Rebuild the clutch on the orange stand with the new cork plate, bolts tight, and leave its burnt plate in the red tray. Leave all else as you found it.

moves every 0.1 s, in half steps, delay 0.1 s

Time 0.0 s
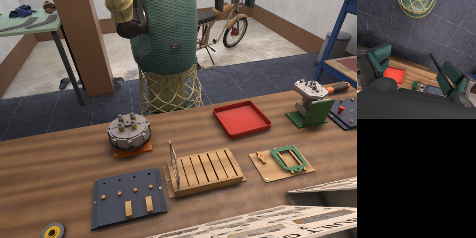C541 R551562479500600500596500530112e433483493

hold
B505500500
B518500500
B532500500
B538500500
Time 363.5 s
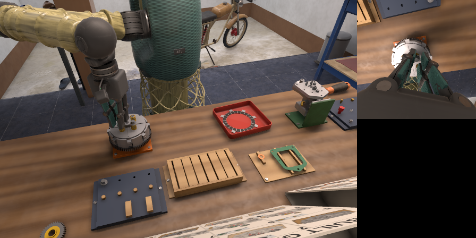C541 R454604373500600500401500516015e358555445

R501500501500490500485
hold
hold
hold
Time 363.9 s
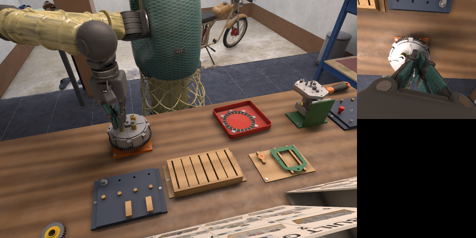C541 R454605373500600500400500501002e358556444

hold
hold
R501498501500518500500
R501498501500536500500
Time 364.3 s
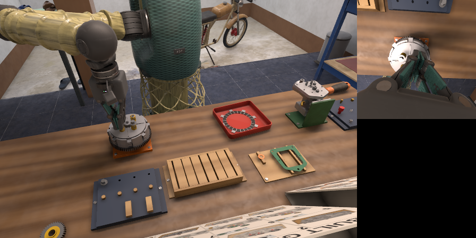C541 R454605373500600500400500503001e358556444

R501498501500554500500
R501498501500572500500e500494503
R501498501500588500500
R500498500500598500500e501488504
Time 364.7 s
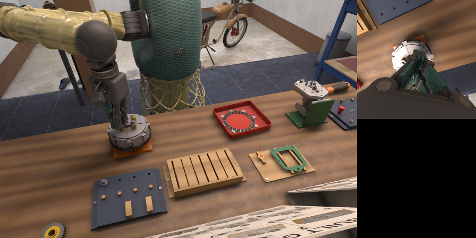C541 R454605373500600500412500547001e358555445

R501498501500604500500
R501498501500606500500e501486504
R501498501501604501500
R500500500501604501500e504484504
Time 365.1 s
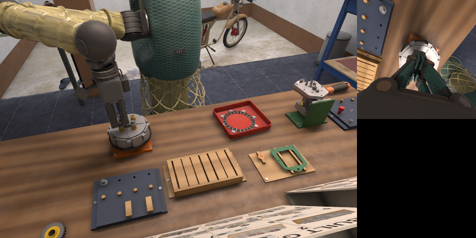C541 R454605373500600500470500595001e358552446

R501498501501606501500
R501498501499606501500e504484504
R501500501499604501500
R500500500500604500500e504484504
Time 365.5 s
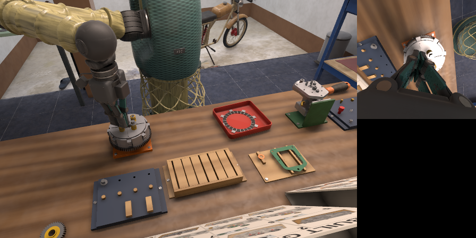C541 R454605373500600500547500588001e359548447

R501500501501604501500
R501500501501604501500e506482506
R501500501500606500500
R501500501500606500500e504482507
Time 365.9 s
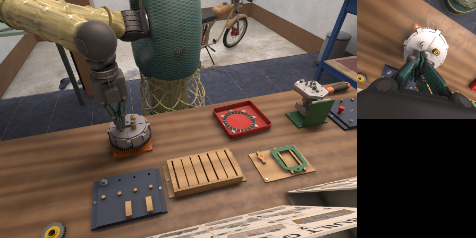C541 R454605373500600500596500529000e360544448

R501500501501606501500
R500500500501604501500e508478506
R501500501500604500500
R501500501500606500500e508476509
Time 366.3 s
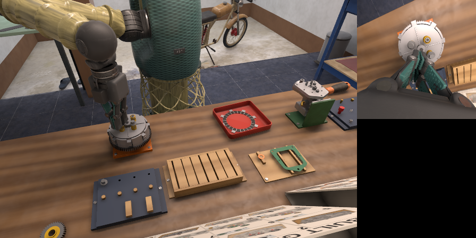C541 R454605373500600500588500452000e362539450

R501500501501606501500
R500500500501606501500e511474509
R500500503500606500500
R500500500500604500500e511472511
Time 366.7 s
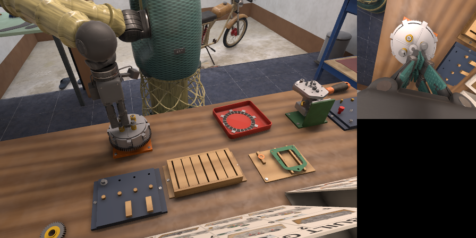C541 R454605373500600500527500404000e364533452

R501500501501592501500
R501500501501580501500e513478507
R501500501500562500500
R499500501500544500500
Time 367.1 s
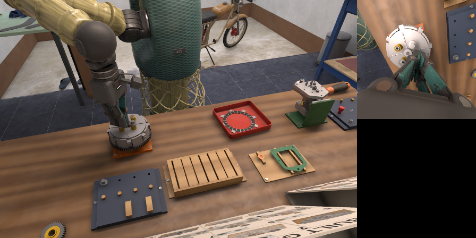C541 R454605373500600500462500408000e367527454

R500500500499524501500
R501500501500508503510
R500500500500500500509
hold
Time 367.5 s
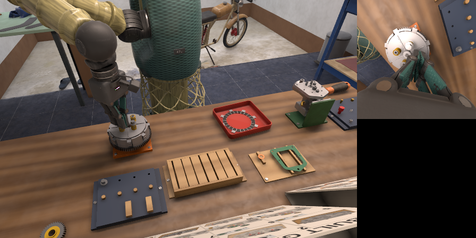C541 R454605373500600500448500415000e368525455

hold
hold
hold
R501498501
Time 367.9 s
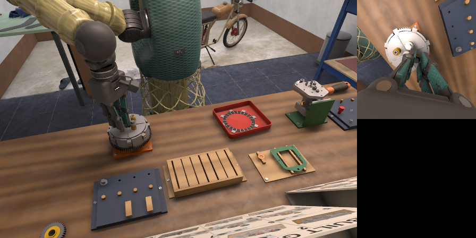C541 R454605373500600500449500414015e368525455

hold
R501496501500494500500e497506497
R501490501500466500500e492514494
R500486500500436500500e489518494
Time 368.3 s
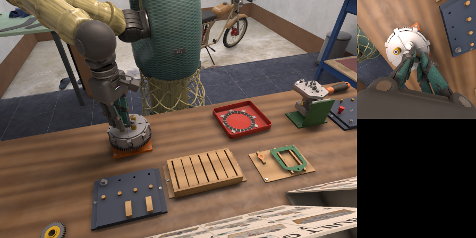C541 R454605373500600500453500412015e368525455

R500490500500412500500e486524491
R501496501500400500500e486530489
R501500501500396500500
R500500500500394500500e487530490
